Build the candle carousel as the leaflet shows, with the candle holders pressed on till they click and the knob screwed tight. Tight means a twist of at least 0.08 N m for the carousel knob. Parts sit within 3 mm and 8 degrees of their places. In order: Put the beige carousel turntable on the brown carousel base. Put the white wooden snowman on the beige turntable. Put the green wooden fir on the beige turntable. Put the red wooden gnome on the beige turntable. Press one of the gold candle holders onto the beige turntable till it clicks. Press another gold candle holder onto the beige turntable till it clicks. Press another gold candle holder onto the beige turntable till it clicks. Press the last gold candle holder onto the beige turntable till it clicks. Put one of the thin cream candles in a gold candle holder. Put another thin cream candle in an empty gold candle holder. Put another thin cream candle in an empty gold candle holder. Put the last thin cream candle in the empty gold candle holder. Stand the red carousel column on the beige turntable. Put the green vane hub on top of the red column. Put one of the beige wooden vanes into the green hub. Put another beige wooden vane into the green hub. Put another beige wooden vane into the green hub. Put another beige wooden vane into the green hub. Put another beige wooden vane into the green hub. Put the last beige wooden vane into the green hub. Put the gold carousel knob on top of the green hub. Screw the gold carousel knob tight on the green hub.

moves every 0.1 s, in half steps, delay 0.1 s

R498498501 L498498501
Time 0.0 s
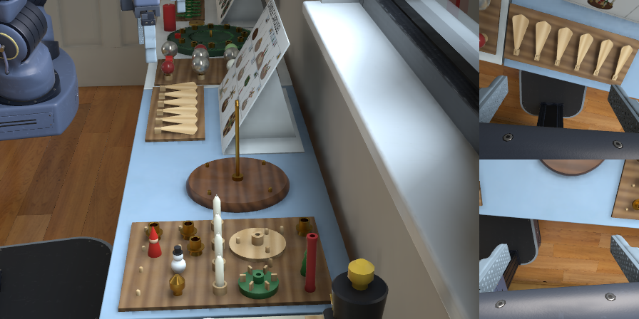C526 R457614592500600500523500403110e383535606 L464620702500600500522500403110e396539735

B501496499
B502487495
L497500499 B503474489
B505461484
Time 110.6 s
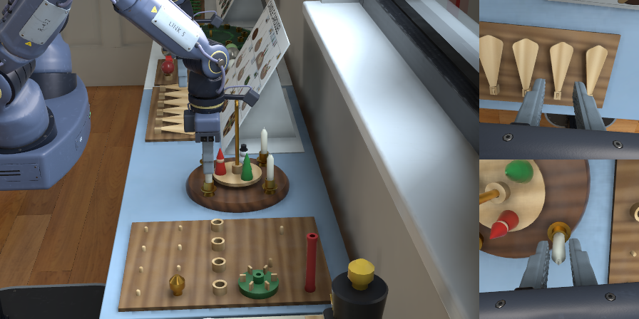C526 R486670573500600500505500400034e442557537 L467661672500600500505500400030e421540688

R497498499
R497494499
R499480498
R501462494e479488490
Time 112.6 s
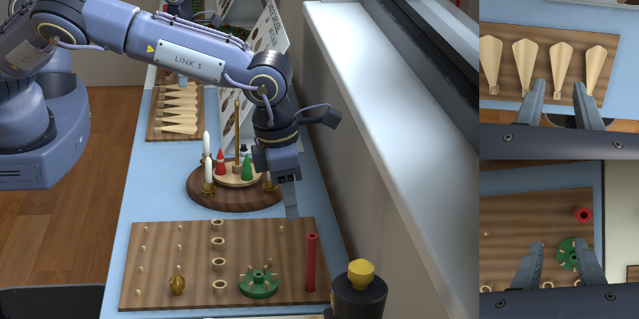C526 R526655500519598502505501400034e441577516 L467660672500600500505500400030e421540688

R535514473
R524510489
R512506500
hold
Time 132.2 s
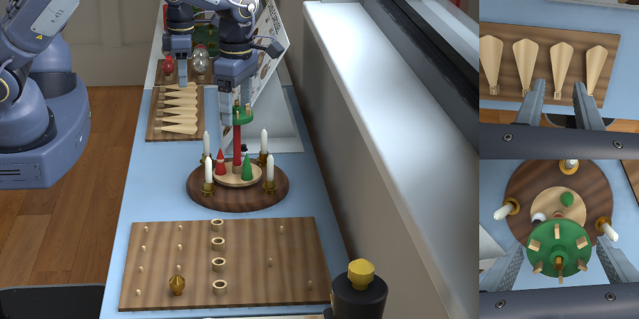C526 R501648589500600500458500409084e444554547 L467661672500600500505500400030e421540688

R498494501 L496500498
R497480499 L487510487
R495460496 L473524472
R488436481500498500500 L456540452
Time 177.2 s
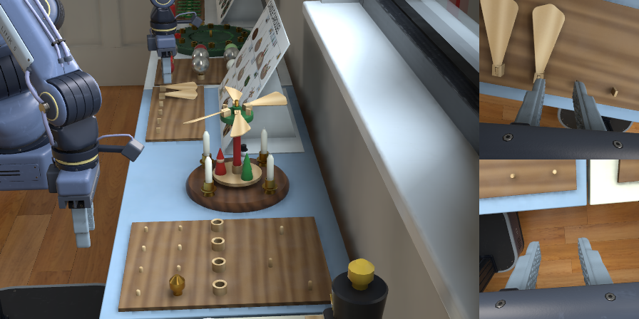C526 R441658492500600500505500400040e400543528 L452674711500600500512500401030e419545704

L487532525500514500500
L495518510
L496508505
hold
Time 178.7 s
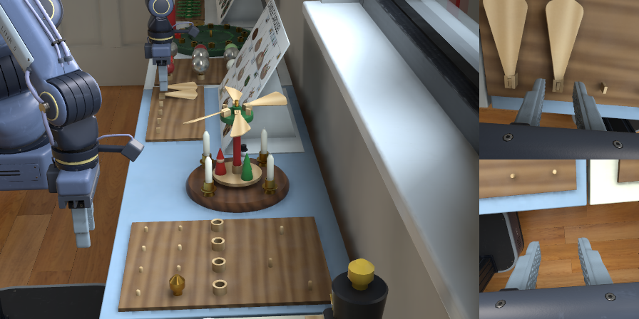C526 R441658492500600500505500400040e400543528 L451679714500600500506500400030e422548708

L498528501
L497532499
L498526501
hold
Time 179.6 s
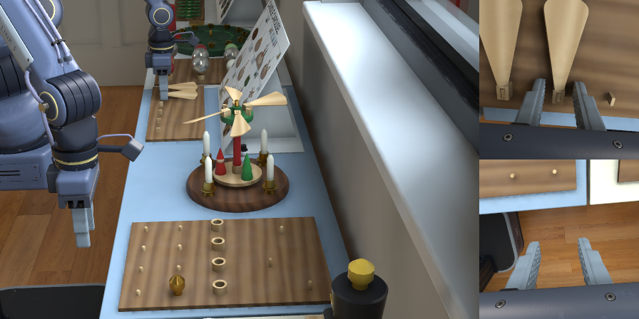C526 R441658492500600500505500400040e400543528 L451686714500600500505500400030e427552709

hold
hold
hold
hold
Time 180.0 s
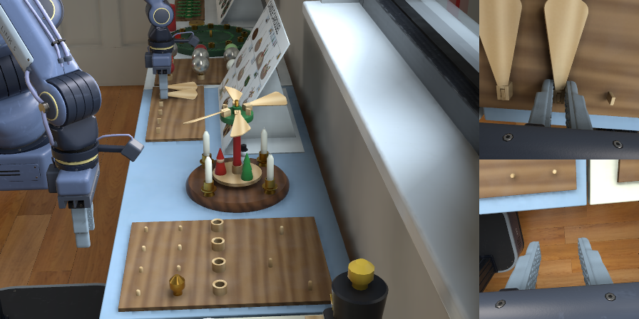C526 R441658492500600500505500400040e400543528 L451686714500600500505500400012e427552709

L498500501502500499497
L498490501502500499497
L498476501500500500497
L500468500500500500497
L500470500500500500505
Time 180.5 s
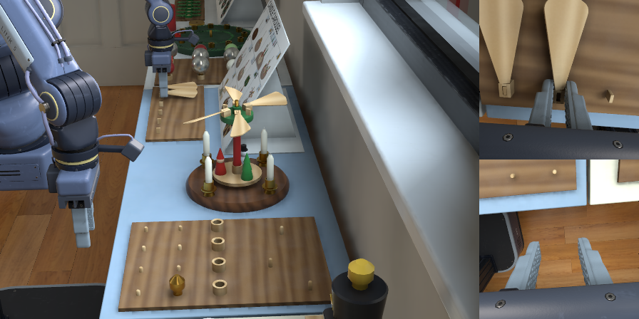C526 R441658492500600500505500400040e400543528 L451683714500600500505500400012e424550708

L498478501
hold
hold
hold
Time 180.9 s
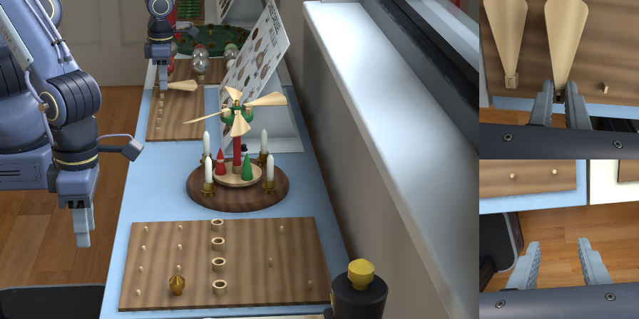C526 R441658492500600500505500400040e400543528 L451679714500600500505500400012e422548707

L506490484
L517478463500504500500
L531462437500506500500
L542452417500510500500
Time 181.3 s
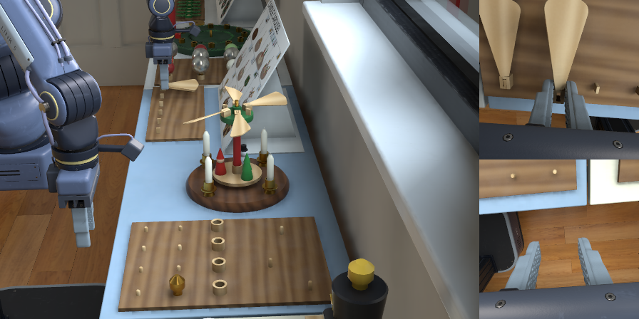C526 R441658492500600500505500400040e400543528 L453676709500600500504500400012e421546703

L548442401500510500500
L551440397499512498500
L553438393497512499500
L553438393498512501500
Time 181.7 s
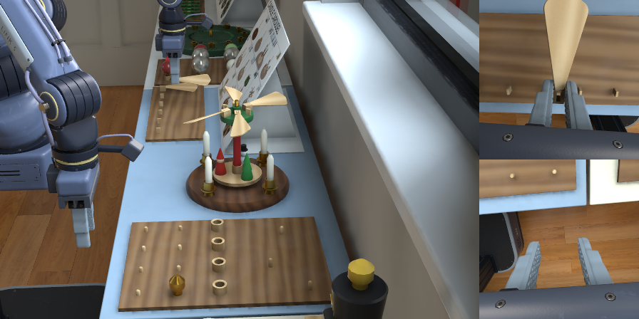C526 R441658492500600500505500400040e400543528 L464664689500600501496501400012e419541693

L553440393498512501500
L553442393500512500500
L552442391499512498500
L551444390499512498500
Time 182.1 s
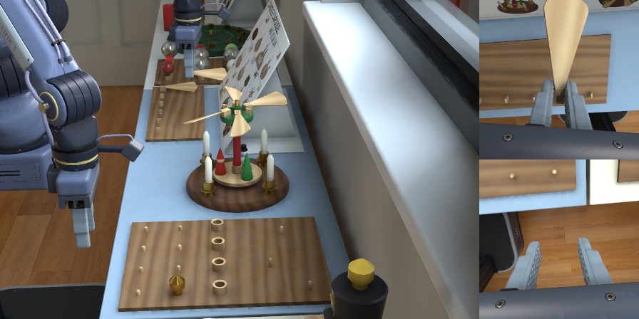C526 R441658492500600500505500400040e400543528 L475652666500600501487500401012e421540684

L551450390500512500500
L551452387500514500500
L551454382498514501500
L549458383497514499500
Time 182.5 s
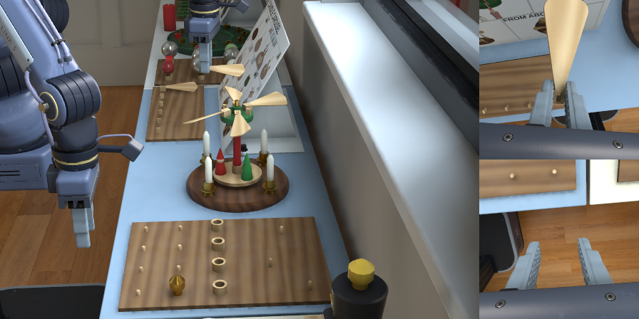C526 R441658492500600500505500400040e400543528 L486641642500600501478501402012e428543673

L547464385499514498500
L547466380499516498500
L544472379499514498500
L543478381499514498500
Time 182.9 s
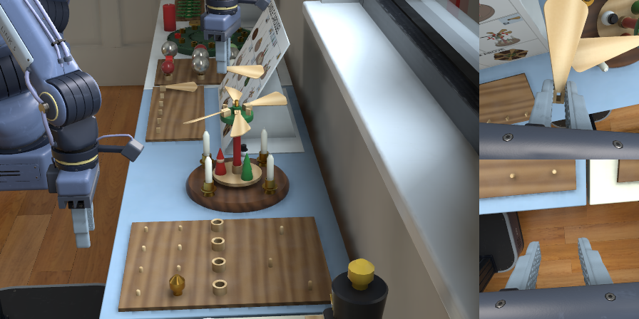C526 R441658492500600500505500400040e400543528 L496634617500600500468500405012e437550658

L544488382499514498500
L543500385500514500500
L535520406499512498500
L525534432499510498500
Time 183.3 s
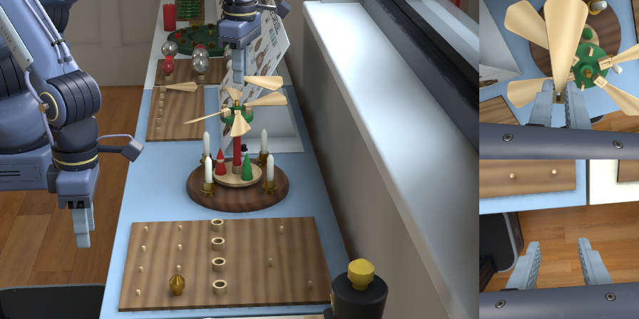C526 R441658492500600500505500400040e400543528 L505633593499600501459500409012e445566640

L514534465
L505528485
L501514497
hold
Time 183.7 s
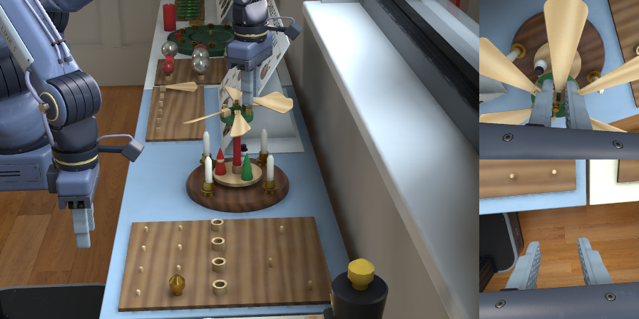C526 R441658492500600500505500400040e400543528 L508640585500600500456500410012e448572635

hold
L499498503
hold
L499500506498500497500
L499502506497500492500
L499508506
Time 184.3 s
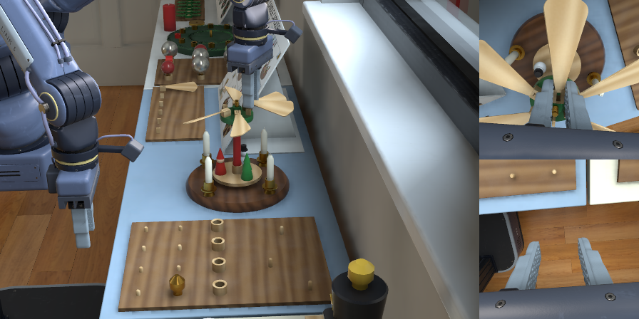C526 R441658492500600500505500400040e400543528 L508640586501600499456500410012e447570636

L498516501
L498518501
L498518501
L499510503
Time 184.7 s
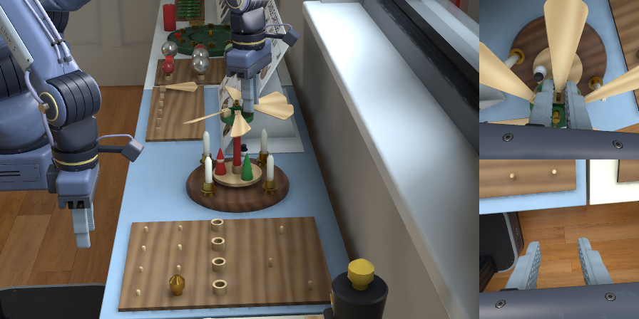C526 R441658492500600500505500400040e400543528 L508643585503600499456501410012e447571636

hold
hold
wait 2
L497498502
hold
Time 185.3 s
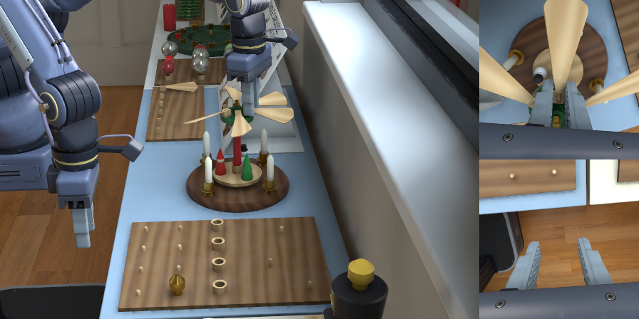C526 R441658492500600500505500400040e400543528 L508644586503600499456501410012e447571636

hold
hold
L498498504500500500515
L498498504500500500505
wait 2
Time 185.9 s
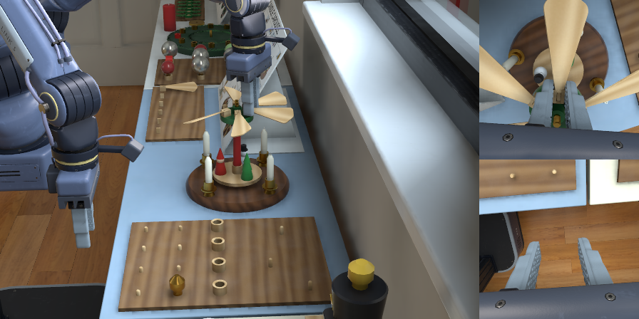C526 R441658492500600500505500400040e400543528 L508644586503600499456501410022e447571636

hold
hold
hold
hold
L497488502
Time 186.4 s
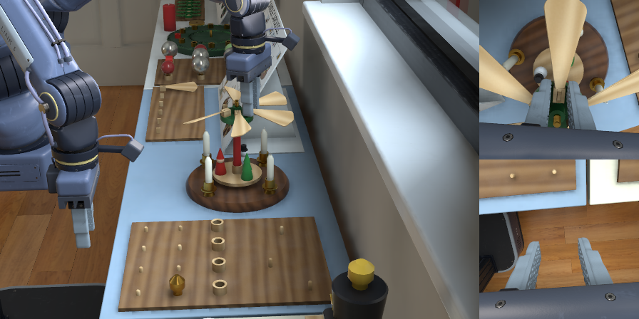C526 R441658492500600500505500400040e400543528 L508644586503600499456501410017e447571636

L496470505
L490452521500498500500
L478440547500494500500
L466446576500492500513
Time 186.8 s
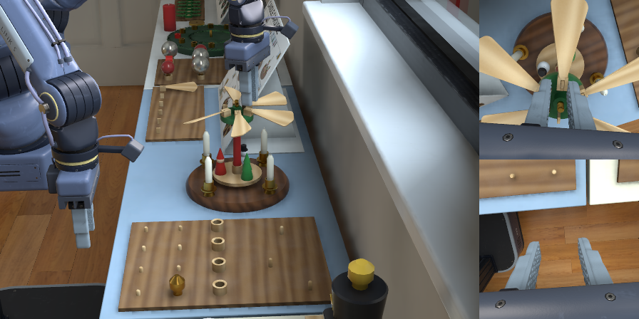C526 R441658492500600500505500400040e400543528 L506636590503600499458501409017e444564640

L455466600500490500500
L447490614498488501500
L443506619499488503500
L445518618501488502500
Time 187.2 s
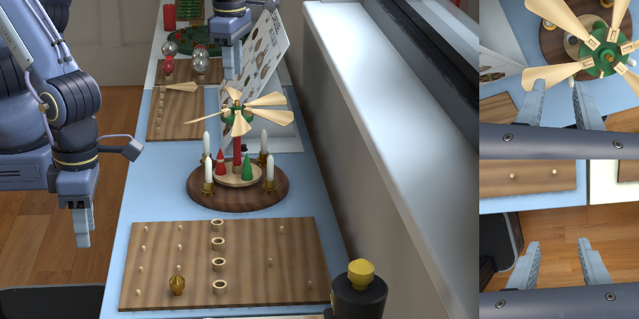C526 R441658492500600500505500400040e400543528 L496633612503600499465500406030e435549658

L447526614501488502500
L447528614501488502500
L447530614501488502500
L449530613501488502500
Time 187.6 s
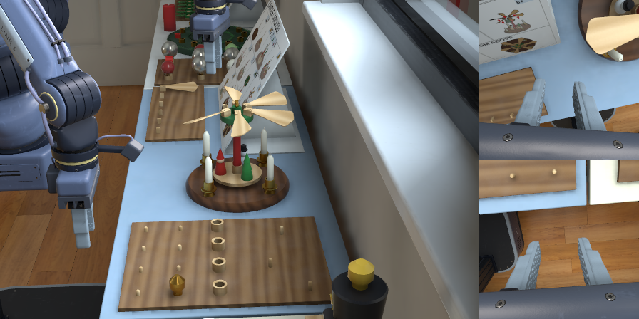C526 R441658492500600500505500400040e400543528 L486639636503600499473500404030e426541672

L450532615501488502500
L451532617501488502500
L451534617500488500500
L451536617500488500500
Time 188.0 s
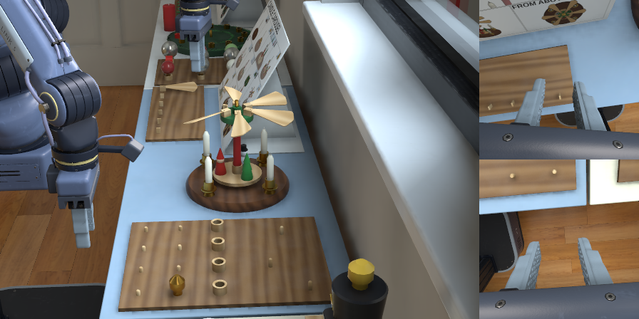C526 R441658492500600500505500400040e400543528 L476646659502600500482500402030e418538684

L453536615501488502500
L454536614501488502500
L455538616501488502500
L456538613500490500500
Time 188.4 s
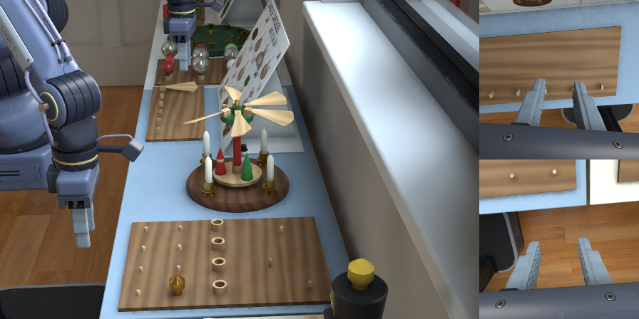C526 R441658492500600500505500400040e400543528 L467654683501600500490500401030e413538693

L455540616500490500500
L456542613500488500500
L458544612501488502500
L458548609501490502500
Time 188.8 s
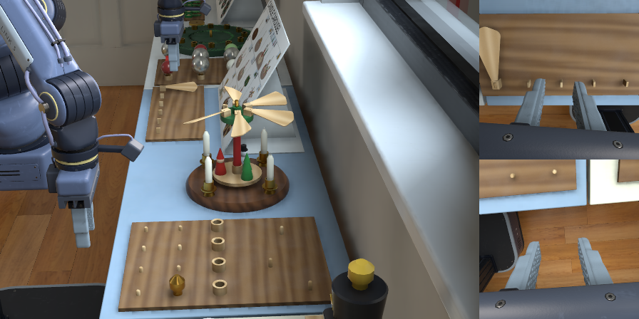C526 R441658492500600500505500400040e400543528 L458663707501600500498500400030e412541701

L461550603501490502500
L464554589500490500500
L473552569500492500500
L480544546
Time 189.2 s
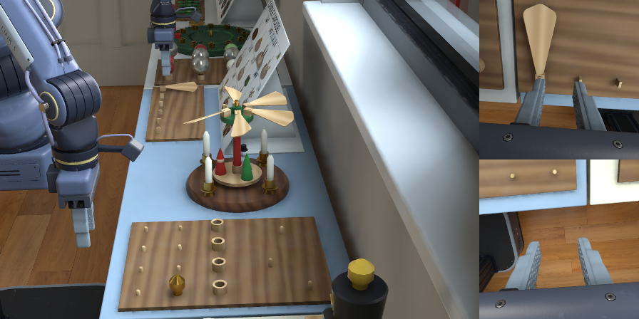C526 R441658492500600500505500400040e400543528 L451674725500600499505499400030e417547710

L492532524502498499500
L496520509
L497508502
hold
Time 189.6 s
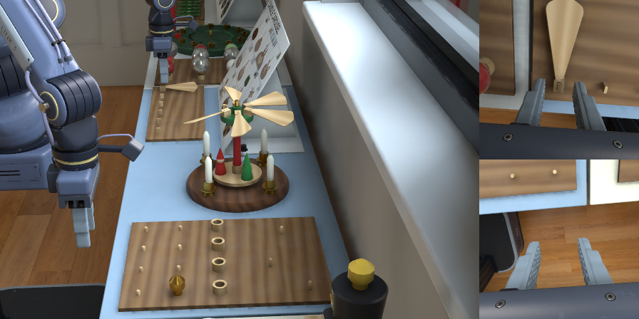C526 R441658492500600500505500400040e400543528 L450679729500600500506500400030e419550713

hold
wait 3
L499500498
hold
hold
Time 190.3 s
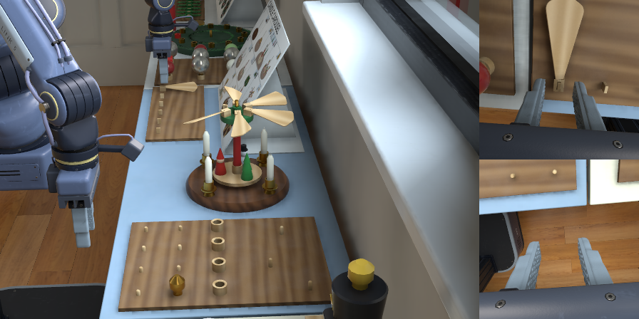C526 R441658492500600500505500400040e400543528 L450679728500600500506500400030e420550713

hold
L498514501
L498528501
L498532501
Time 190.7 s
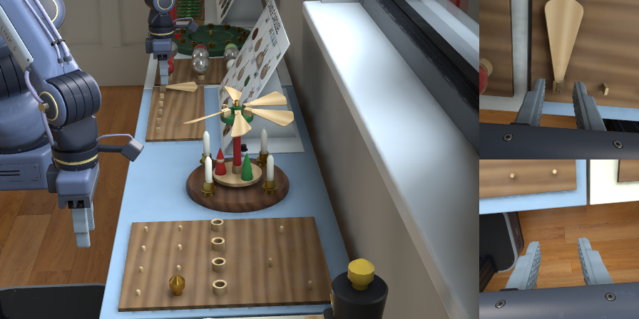C526 R441658492500600500505500400040e400543528 L450682728500600500506500400030e422552714

L498524501
L497514499
hold
hold
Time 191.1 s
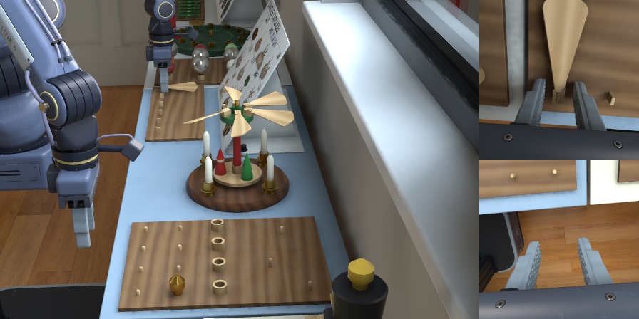C526 R441658492500600500505500400040e400543528 L450686728500600500506500400030e424554715

L500498500500500500479
hold
L498500501
hold
hold
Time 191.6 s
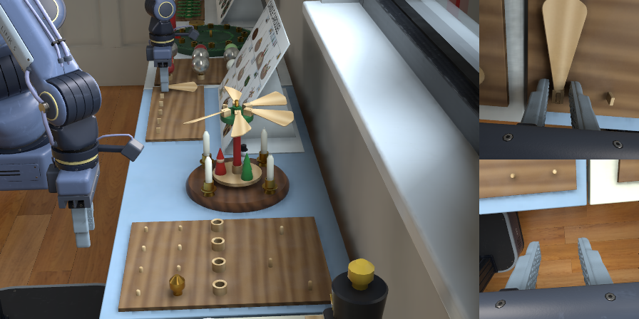C526 R441658492500600500505500400040e400543528 L450685728500600500506500400012e424554715

hold
L498496501
L498484501500500500497
L500470500500500500497
L499468498500500500497
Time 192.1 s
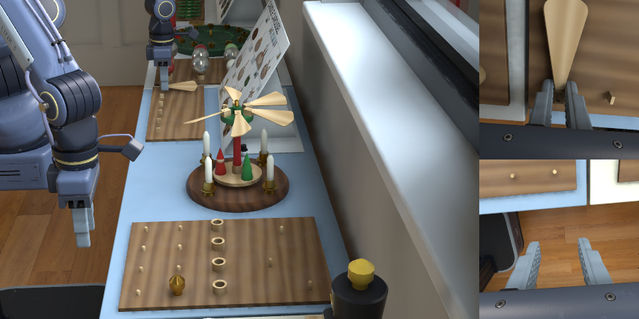C526 R441658492500600500505500400040e400543528 L450683729500600500506500400012e422552714

L497474499500500500497
L498484501500500500505
hold
hold
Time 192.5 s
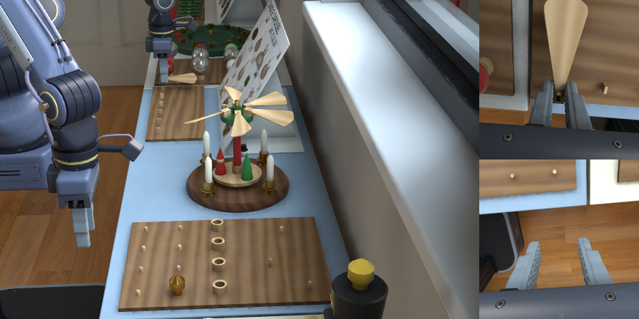C526 R441658492500600500505500400040e400543528 L450679728500600500506500400012e420550713

hold
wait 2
L503492482500514500500
L506484458500530500500
L515472427500550500500
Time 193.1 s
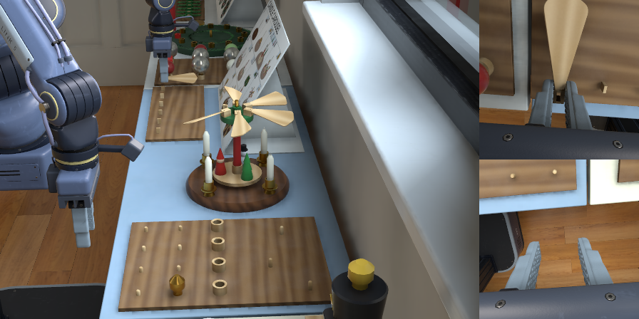C526 R441658492500600500505500400040e400543528 L451678726500600500499500400012e419549711

L522462403500566500500
L525456387500580500500
L526452377500586500500
L526454377500586500500
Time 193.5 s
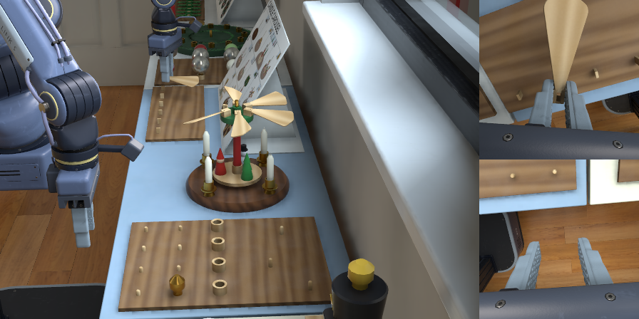C526 R441658492500600500505500400040e400543528 L455670705500600500451500413012e416543703

L527454379498586501500
L528452376498588501500
L529452375497590499500
L530454376497590499500
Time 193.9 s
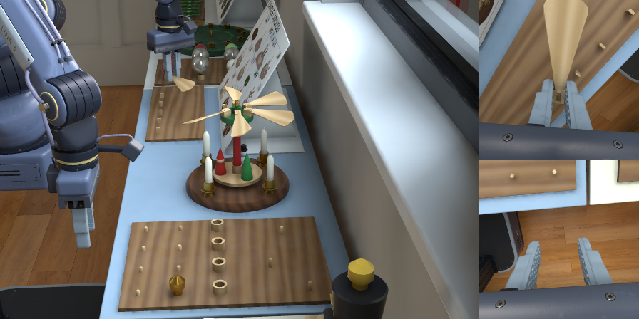C526 R441658492500600500505500400040e400543528 L461660679500600500409500459012e416541697

L534456381500588500500
L535456380500590500500
L536456382498592501500
L538454381497594499500
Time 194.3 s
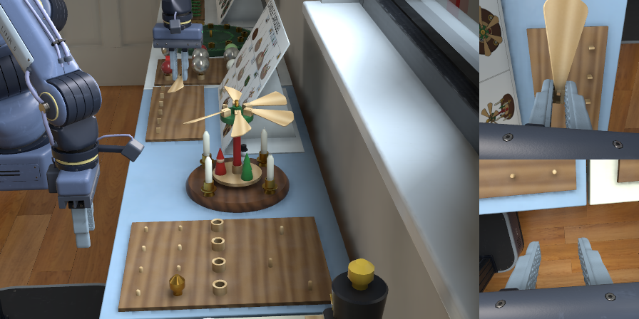C526 R441658492500600500505500400040e400543528 L469651654500600501403499524012e424543691

L541456382497596499500
L545456381499598498500
L545460388500596500500
L547460387499596498500
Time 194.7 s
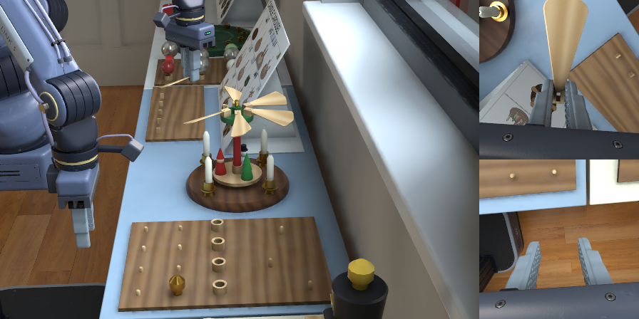C526 R441658492500600500505500400040e400543528 L478642629500600500441500580012e436549682

L548464389497596499500
L546472393499594498500
L545482396499592498500
L539498412499578498500
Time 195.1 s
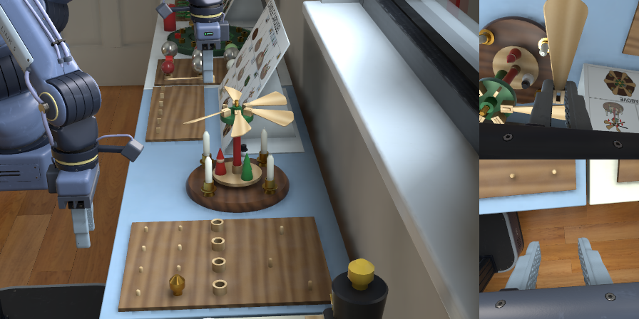C526 R441658492500600500505500400040e400543528 L488635606499600500505500600012e448559668

L530514431500564500500
L518524460499538498500
L507524481499518498500
L501514497
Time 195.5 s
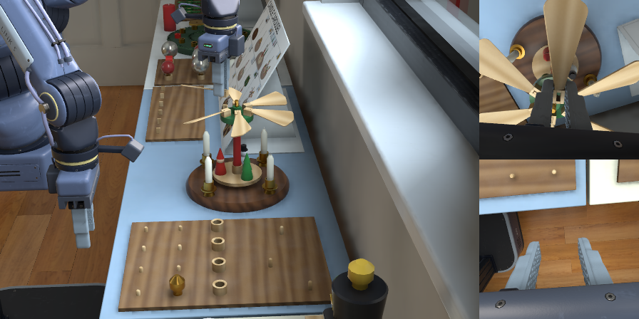C526 R441658492500600500505500400040e400543528 L493639593500600500542500591012e453567658

L498504501
hold
hold
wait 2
L498498504
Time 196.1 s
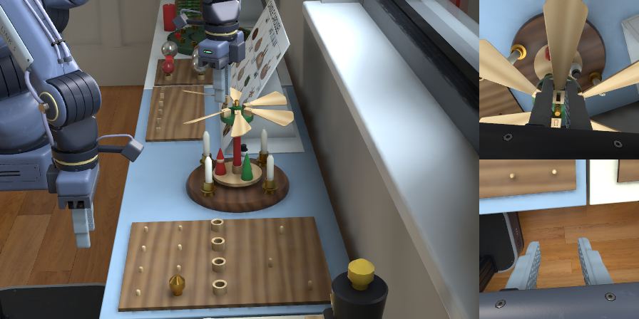C526 R441658492500600500505500400040e400543528 L494640592500600500543500590012e453568658

hold
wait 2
L497500502
L497504502500498500500
L498510504
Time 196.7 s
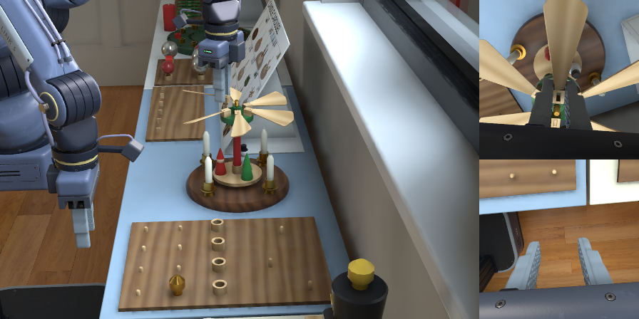C526 R441658492500600500505500400040e400543528 L493640593500600500543500590012e453567659

L497516502
L497518502
L498516501
L499510503
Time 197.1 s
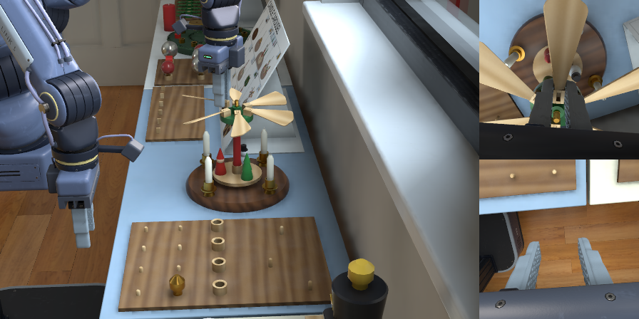C526 R441658492500600500505500400040e400543528 L493643593500600500543500590012e454569658

hold
hold
hold
L497498502500500500514
L497498502500500500505
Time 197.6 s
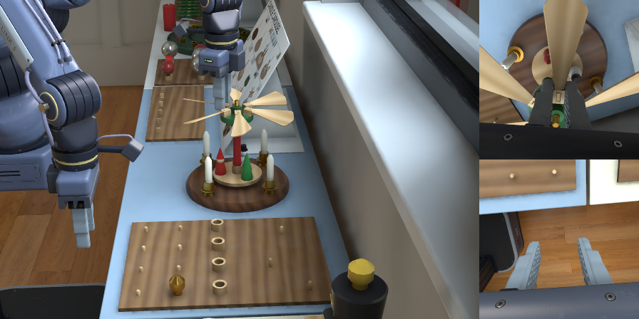C526 R441658492500600500505500400040e400543528 L493644593500600500543500590012e454569658

hold
hold
hold
hold
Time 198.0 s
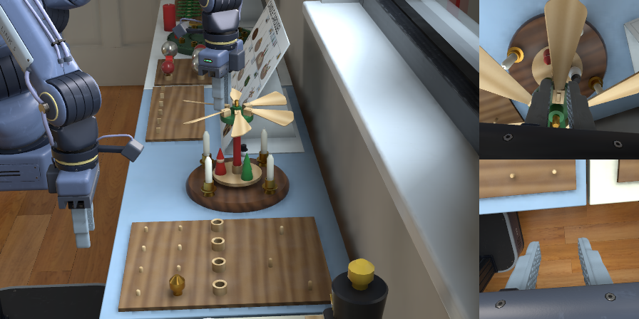C526 R441658492500600500505500400040e400543528 L493644593500600500543500590017e454569658

R504500502499494498500 L498488501500498500500
R515504502499482498500 L496470505500492500500
R534510505500466500500 L491454513499474498500
R553514504500448500500 L483448522499448498500
R570520505500434500500 L479456530500426500500
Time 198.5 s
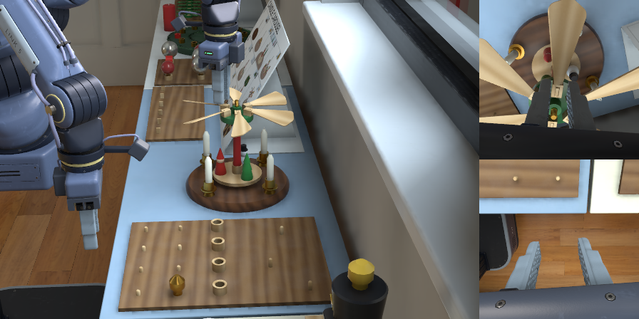C526 R446660492500600500522500402040e403545524 L492638594500600500531500595017e451564661

R583526507500424500500 L475470535500414500500
R590530507500422500500 L474484538500410500523
R592534508499424498500 L472492542500406500500
R580534506499436498500 L470494545499408503500
